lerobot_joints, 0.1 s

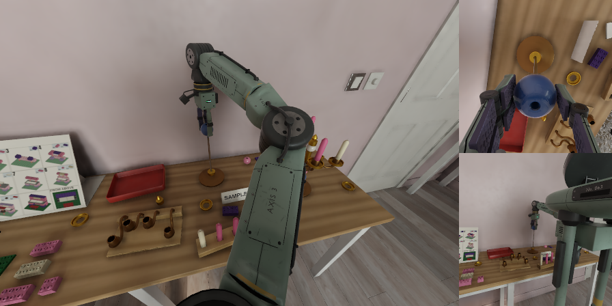R joints 42 116 -81 66 112 -108 104, 799 -53 277, 0 1 -100, -97 -26 0, 50. Torso joints 578. Base. Camera 241 -19 563, 78 -18 -59, -22 -98 0
{"j1.pos": 42.1, "j2.pos": 116.4, "j3.pos": -81.5, "j4.pos": 65.5, "j5.pos": 112.0, "j6.pos": -107.7, "j7.pos": 103.9, "grip.pos": 41, "t1.pos": 577.9, "forward.pos": 0.0, "left.pos": 0.0, "turn_left.pos": 0.0}

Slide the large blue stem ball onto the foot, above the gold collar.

{"j1.pos": 43.3, "j2.pos": 115.6, "j3.pos": -82.4, "j4.pos": 67.9, "j5.pos": 112.2, "j6.pos": -105.9, "j7.pos": 104.5, "grip.pos": 35, "t1.pos": 576.8, "forward.pos": 0.1, "left.pos": 0.0, "turn_left.pos": 0.0}
